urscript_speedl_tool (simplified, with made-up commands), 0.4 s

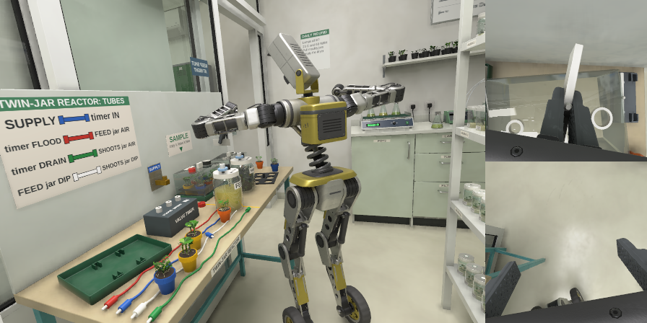R 555 160 1650, -3 91 42, 100 0 7, 110. L -148 192 1522, -39 89 25, 54 0 84, 7. Base. Camera 408, -2 21 98, 99 10 0

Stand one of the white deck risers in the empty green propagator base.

right: speedl(in_tool([0.000, 0.000, 0.000, 0.00, 0.00, 0.00]), a=5)
right: rq_move(0)
left: speedl(in_tool([-0.016, -0.220, -0.061, -0.10, 0.01, 0.17]), a=5)
left: rq_move(255)
set_base([0.000, 0.000, 0.000])
